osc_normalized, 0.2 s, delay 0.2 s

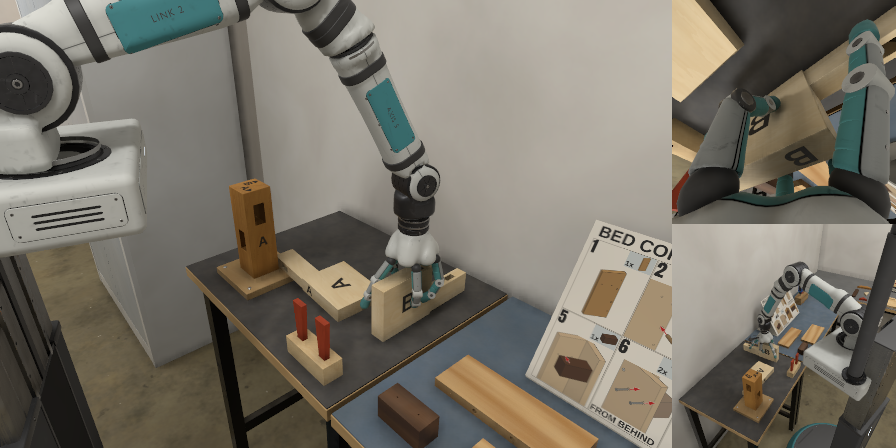R 620 40 867, -1 0 -100, 31 -95 0, 33, tips 0 -20 146, 97 -31 141, 14 23 145, -13 23 146, -96 -32 141. Base. Camera 220 -682 1434, 29 85 -44, 94 -34 -4

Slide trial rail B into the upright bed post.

[-0.007, 0.069, 0.097, -0.005, 0.000, 0.155, 0.77, 0.000, 0.000, 0.000, -0.013, 0.004, 0.007, 0.009, -0.008, -0.005, 0.000, 0.000, 0.000, 0.008, 0.002, 0.007, 0.000, 0.000, 0.000]
